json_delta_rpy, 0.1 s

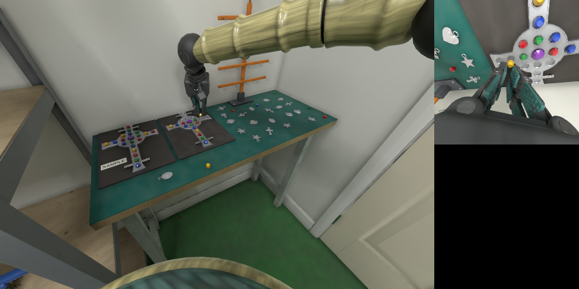R 612 414 55, 30 17 -94, -49 87 0, 11. Camera 123 44 369, 66 39 -64, 51 -86 0

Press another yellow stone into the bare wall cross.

{"arm": {"position": {"x": 0.4, "y": -0.1, "z": -5.3}, "grip": 0.00}}
